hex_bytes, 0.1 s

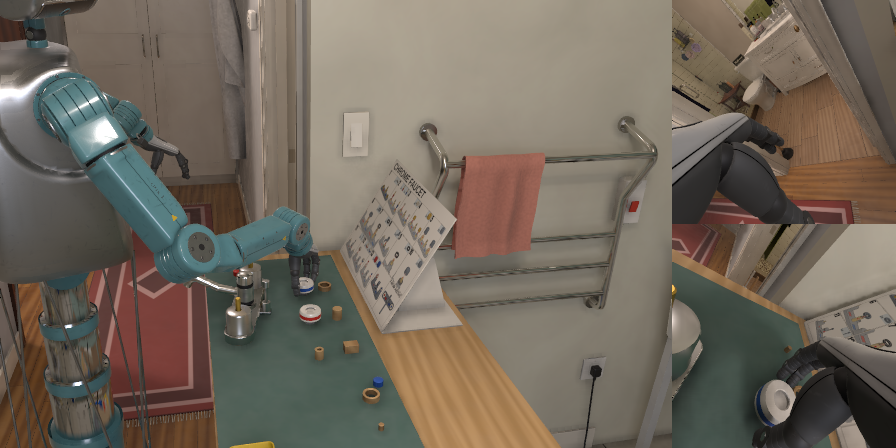R -63 744 1378, 0 100 0, 37 0 93, 62, tips 15 9 124, 24 85 126, 6 85 126. L -467 617 1753, 0 100 0, -71 0 -71, 96, tips 15 12 123, 21 -106 124, 4 -106 125. Base. Camera 780, 1 39 92, 100 -2 0

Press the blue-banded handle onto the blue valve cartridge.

80080080080080080060F7FE81A8008007E58008007DF800800800800800800800000800800800800800800800800800800800800
